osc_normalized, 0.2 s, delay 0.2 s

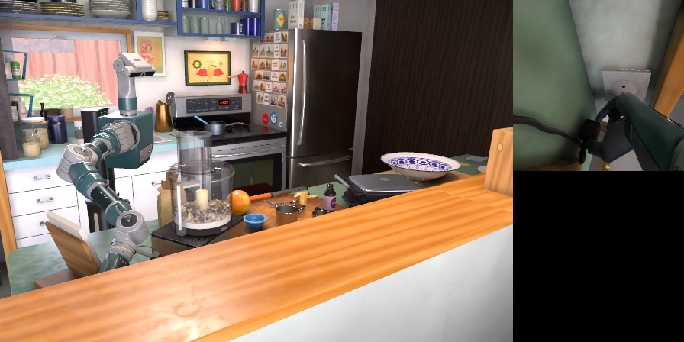R 295 -853 34, -58 -43 -69, 60 -80 -1, 22, tips 15 20 124, 15 70 125, 6 44 67, -10 40 59, -21 40 54. Base. Camera 753 -1623 612, -10 96 -27, 99 10 1

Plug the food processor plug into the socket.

[0.000, 0.000, 0.000, 0.000, 0.000, 0.000, 0.86, 0.000, 0.000, 0.000, 0.000, 0.000, 0.000, 0.000, 0.000, -0.009, 0.000, 0.000, 0.000, -0.001, 0.002, -0.007, 0.000, 0.000, 0.000]
